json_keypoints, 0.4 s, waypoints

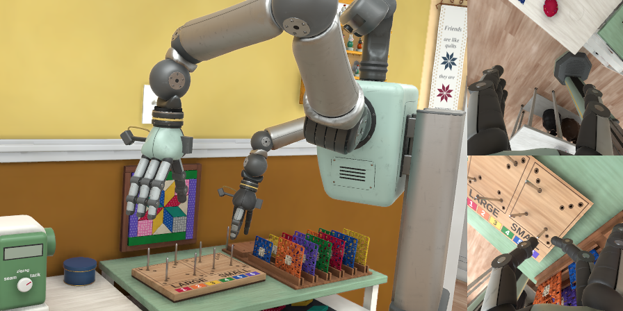R 491 -273 126, 12 27 -95, 25 -94 -24, 21, tips 0 -22 146, 23 103 129, 0 17 146, -23 102 129. L 340 444 383, 0 0 -100, 0 -100 0, 126, tips 0 76 145, 23 -74 147, 0 -74 147, -23 -74 147. Base. Camera -208 1371 635, 40 -91 -14, -91 -41 8
{"right": {"points": [477.0, -306.1, 240.8, 486.0, -253.9, 131.2, 496.2, -292.6, 121.4], "thumb": [0.0, -21.5, 146.2], "index": [23.0, 102.6, 129.3], "middle": [0.0, 17.4, 146.4], "ring": [-23.0, 102.5, 129.2]}, "left": {"points": [340.6, 444.1, 503.1, 340.4, 370.9, 383.2, 340.5, 517.0, 383.0], "thumb": [0.0, 75.7, 144.9], "index": [23.0, -74.1, 146.5], "middle": [0.0, -74.1, 146.5], "ring": [-23.0, -74.1, 146.5]}, "base": [0.0, 0.0, 0.000]}

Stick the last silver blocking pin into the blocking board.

{"right": {"points": [550.8, -404.4, 260.2, 572.5, -389.5, 141.5, 567.3, -428.9, 142.2], "thumb": [0.0, -19.5, 145.2], "index": [23.0, 102.0, 130.1], "middle": [0.0, 18.0, 146.2], "ring": [-23.0, 102.8, 129.4]}, "left": {"points": [340.9, 443.9, 502.8, 340.8, 370.7, 382.9, 340.9, 516.8, 382.8]}}
